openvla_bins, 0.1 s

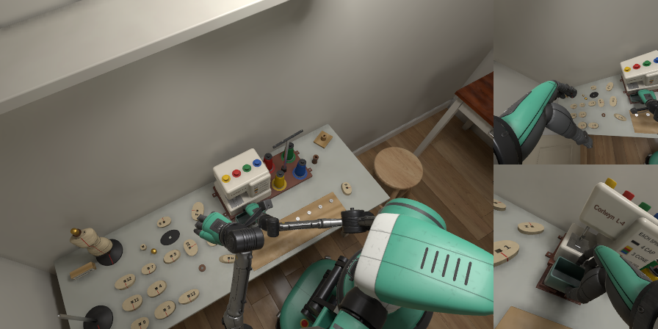R 1 241 1509, -24 37 90, -44 -87 24, 29, tips 14 16 124, 16 76 125, 6 45 63, -11 43 56, -22 42 51. L -69 191 913, 4 48 88, 79 52 -32, 96, tips 15 12 123, 21 -106 124, 4 -106 125, -13 -107 122, -28 -104 102. Base. Camera 1507, -4 -48 -88

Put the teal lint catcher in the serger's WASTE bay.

128 128 130 127 132 126 39 128 128 128 128 128 128 128 128 128 128 128 128 128 128 128 128 128 128 128 128 128 255 128 128 128 128 128 128 128 128 128 128 128 128 128 128 128 128 128 128
